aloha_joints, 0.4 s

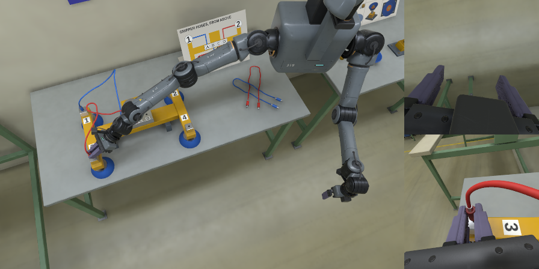R joints 45 70 -37 28 -19 -16 -98, 459 -987 185, 43 -75 -50, -87 -50 0, 15. L joints 35 -4 -7 64 4 -99 4, 618 178 13, 0 0 -100, 0 -100 0, 94. Torso joints 410. Base. Camera 911 -497 1335, -43 1 -90, 1 100 1
[0.609, -0.066, -0.117, 1.123, 0.072, -1.735, 0.063, 1.00, 0.781, 1.217, -0.648, 0.485, -0.335, -0.279, -1.710, 0.16, 0.410, 0.000, 0.000, 0.000]

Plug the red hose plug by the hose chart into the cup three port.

[0.609, -0.066, -0.116, 1.123, 0.072, -1.735, 0.062, 1.00, 0.783, 1.203, -0.655, 0.465, -0.327, -0.273, -1.716, 0.00, 0.410, 0.000, 0.000, 0.000]
